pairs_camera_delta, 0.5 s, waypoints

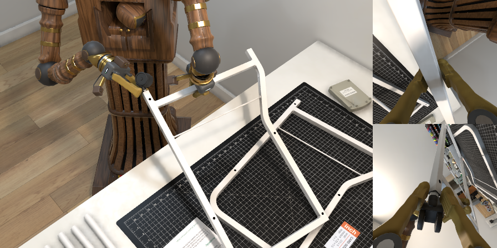R -135 -95 1223, 72 60 -35, 46 -4 89, 20. L 28 -104 1274, -10 28 95, -48 -85 20, 9. Camera 1878, 1 -65 -76

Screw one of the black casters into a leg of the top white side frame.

R: position x=-1 y=-1 z=-7 rotation rx=-15.5 ry=-29.0 rz=+6.9 grip=-12 | L: position x=+0 y=-1 z=-1 grip=-9
